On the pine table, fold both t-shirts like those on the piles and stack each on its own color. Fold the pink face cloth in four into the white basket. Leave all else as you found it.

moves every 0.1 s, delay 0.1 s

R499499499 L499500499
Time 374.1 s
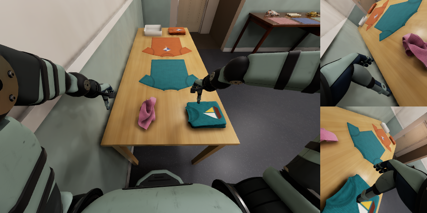C553 R551606346500600500495500600081t513490603i518589604m503590605r489590602e593526276 L444600334500600500506500400081t513510603i518411604m503411605r489410602e469512259 E497553

E491499
L499499499 E469496
E437492
E403488
E375484
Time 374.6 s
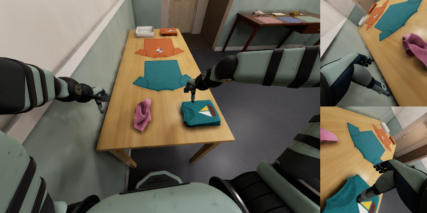C552 R533606352500600499480501598081t513490603i518589604m503590605r489590602e586526288 L429601323500600500521500402081t513510603i518411604m503411605r489410602e466512253 E488552

E358482
E355482
E365483
E388486
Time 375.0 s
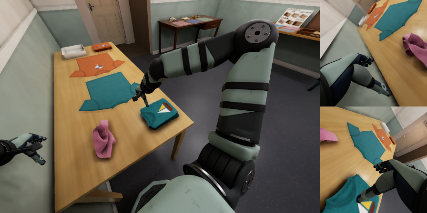C548 R462608347501600500430501571081t513490603i518589604m503590605r489590602e541527324 L391602267500600500571500430081t513510603i518411604m503411605r489410602e460513228 E455547

E421490
hold
hold
hold
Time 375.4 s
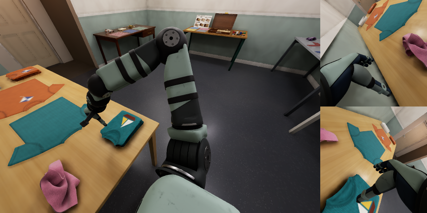C546 R426608327501600500410501544081t513490603i518589604m503590605r489590602e508528330 L385603227500600500591500458081t513510603i518411604m503411605r489410602e463514214 E435545

hold
hold
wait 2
E506501
E525503
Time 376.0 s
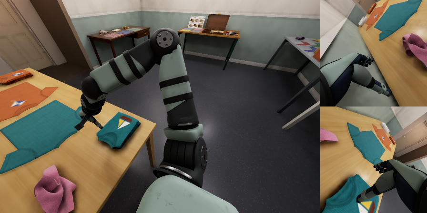C546 R426609326501600500410501543081t513490603i518589604m503590605r489590602e508528330 L385603227500600500591500458081t513510603i518411604m503411605r489410602e463514213 E435545

E555506
E590510
E619513
E640515
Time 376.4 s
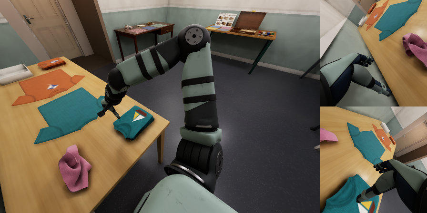C548 R458608346501600500427501568081t513490603i518589604m503590605r489590602e538528325 L390602263500600500574500433081t513510603i518411604m503411605r489410602e460514226 E453547

E649516
E645515
E627514
E599511
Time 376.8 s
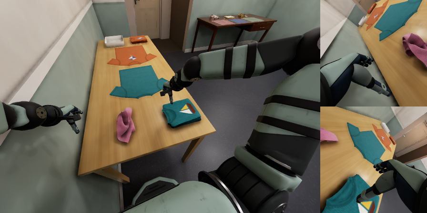C552 R539607350500600499485501599081t513490603i518589604m503590605r489590602e588526284 L434601327500600500516500401081t513510603i518411604m503411605r489410602e467512255 E491551

E563507
hold
hold
hold
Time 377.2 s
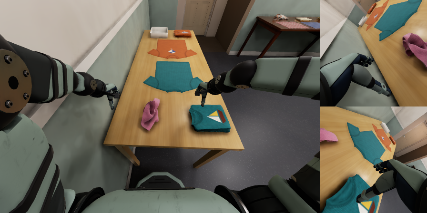C553 R557606343500600499500501600081t513490603i518589604m503590605r489590602e596526270 L450600337500600500501500400081t513510603i518411604m503411605r489410602e471512260 E500552

hold
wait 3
Le493498500
Le485495498
Le482494497
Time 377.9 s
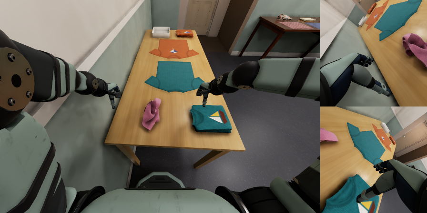C553 R557606343500600499501501600081t513490603i518589604m503590605r489590602e596526270 L450600337500600500500500400081t513510603i518411604m503411605r489410602e468511260 E500552

hold
hold
hold
hold
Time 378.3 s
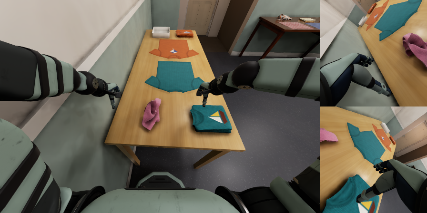C553 R557606343500600499501501600081t513490603i518589604m503590605r489590602e596526270 L450600337500600500500500400081t513510603i518411604m503411605r489410602e466510259 E500552

B500497500
B499491500
B497483500
B496474500
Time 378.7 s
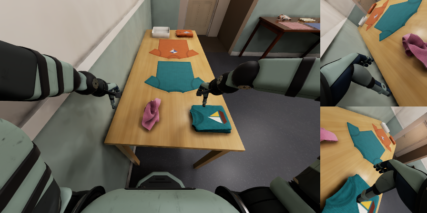C553 R558606343501600499501501600081t513490603i518589604m503590605r489590602e598526270 L451601337501600500500500400081t513510603i518411604m503411605r489410602e468510259 E500552

B495465501
B494457501
L503499499 B492452501
B492446501
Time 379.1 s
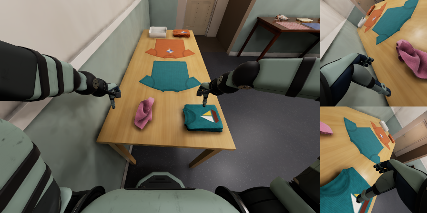C553 R558606343500600499501501600081t513490603i518589604m503590605r489590602e599526269 L451600337501600500500500400081t513510603i518411604m503411605r489410602e469510259 E500552

B491441501
B491436501
B490434501
B490433501
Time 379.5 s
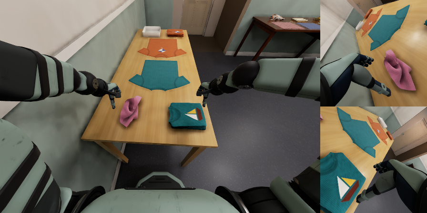C553 R557606343500600499501501600081t513490603i518589604m503590605r489590602e600526270 L450600337500600500500500400081t513510603i518411604m503411605r489410602e469510259 E500552

B490432501
B490431501
B490434501
B490437500
